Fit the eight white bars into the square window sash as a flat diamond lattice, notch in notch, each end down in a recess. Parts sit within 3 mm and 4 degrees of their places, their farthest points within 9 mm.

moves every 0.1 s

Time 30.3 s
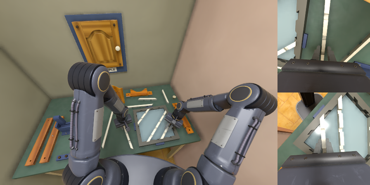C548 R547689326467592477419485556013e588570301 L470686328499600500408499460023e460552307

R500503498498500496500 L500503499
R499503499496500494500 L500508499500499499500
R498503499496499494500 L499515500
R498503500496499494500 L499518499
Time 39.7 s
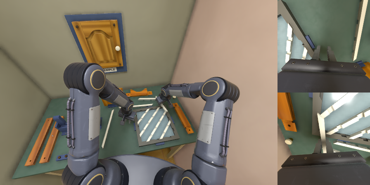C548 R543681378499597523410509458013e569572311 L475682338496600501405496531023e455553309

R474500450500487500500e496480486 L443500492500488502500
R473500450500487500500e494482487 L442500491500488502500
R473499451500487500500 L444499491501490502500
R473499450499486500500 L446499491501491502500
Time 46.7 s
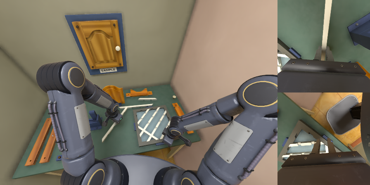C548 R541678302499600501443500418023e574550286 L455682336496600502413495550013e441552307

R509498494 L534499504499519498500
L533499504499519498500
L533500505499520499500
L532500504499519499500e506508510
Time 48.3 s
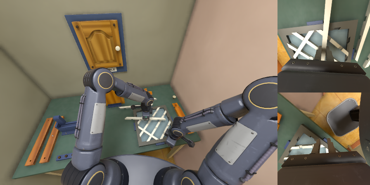C548 R544678301500600500443500418023e575549284 L509682344500600495505505600013e459568322

L532499504498519500500
L531499504498519500500
L530500504499519500500
L527500503499519500500
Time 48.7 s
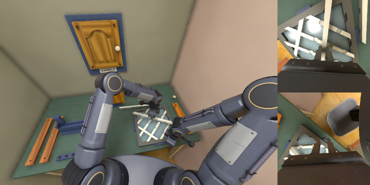C548 R544678301500600500443500418023e575549284 L522682346498600493532507594013e466575325

L523502502499519500500
L516504502499518500500
L510509501499513500500
L505511500500508500500
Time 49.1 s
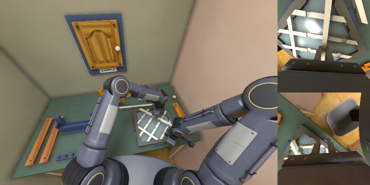C548 R544678301500600500443500418023e575549284 L530684347495600492554509584013e472581327

L501508500
L500503500
L499500499
L499499499500500501500
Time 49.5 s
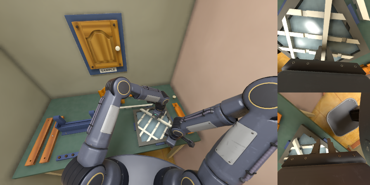C548 R544678301500600500443500418023e575549284 L530686347495600492556509582013e473583328

hold
hold
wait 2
R498499499
L498499499
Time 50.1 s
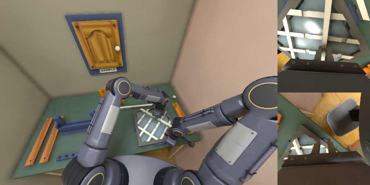C548 R544678301500600500443500418023e575549284 L530686347494600492557510582013e473583327

hold
hold
hold
L499502499
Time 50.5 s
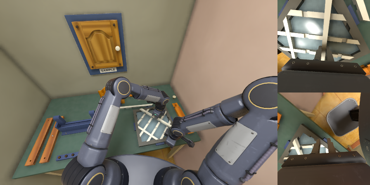C548 R543678301500600500443500418023e575549284 L530686347494600492556510582013e473583327

L499504498499500499500
L499504498
L499503498
L499506499
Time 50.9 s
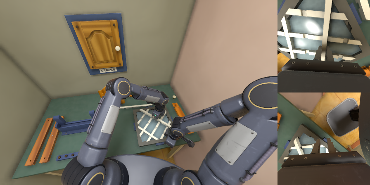C548 R543678301500600500443500418023e575549284 L530688346495600491557510582013e473584328

L499509499
L499507501
L500507502
L501507503502500499500
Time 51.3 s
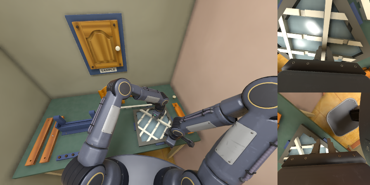C548 R543678301500600500443500418023e575549285 L530690347495599491557510582013e473585329

L501502502503500498500
R499499499 L501498500506500497500
L500499500507500496500
L499501498505500496500
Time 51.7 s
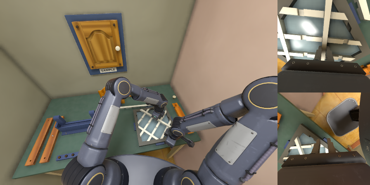C548 R543678301500600500443500418023e575549284 L530690348500600499557501582013e473583328

L498504498
L498506497
L498506498
L498506497
